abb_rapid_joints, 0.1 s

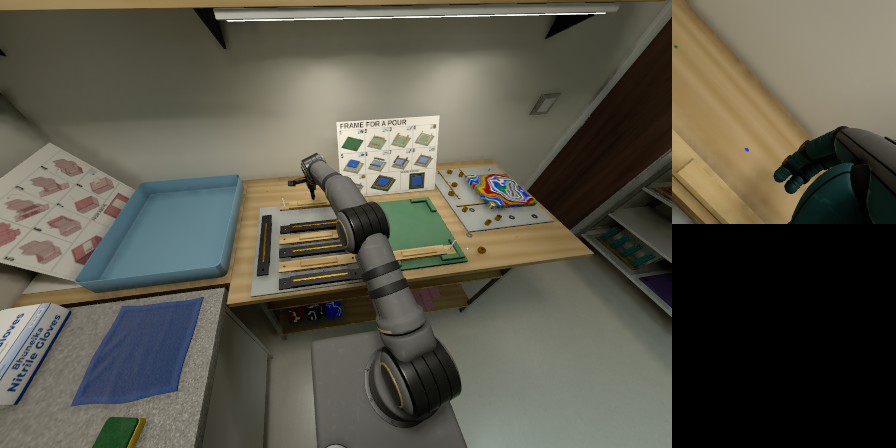R joints -13 56 1 50 -15 39 24, 695 137 78, 0 0 -100, 100 -2 0, 43, tips 13 11 105, 18 67 106, 3 67 106. Torso joints 585. Base. Head -9 49. Camera 18 148 654, 65 -10 -75, -15 -99 0
MoveAbsJ [-13.0,56.5,1.0,49.9,-15.4,38.6,23.7], vmax, fine, tool0;
g_MoveTo 43.0;
Set_thumb [12.6,11.3,104.7];
Set_index [17.5,66.6,105.5];
Set_middle [3.3,67.2,105.6];
Set_torso [584.7];
Set_base [0.0,0.0,0.0];
Set_head [-8.6,48.7];

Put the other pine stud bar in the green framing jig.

MoveAbsJ [-13.2,57.8,0.6,49.8,-15.5,37.1,24.4], vmax, fine, tool0;
g_MoveTo 43.1;
Set_thumb [12.6,11.4,104.7];
Set_index [17.5,66.4,105.5];
Set_middle [3.4,67.9,105.6];
Set_base [-0.2,-0.1,0.0];
Set_head [-8.5,48.6];
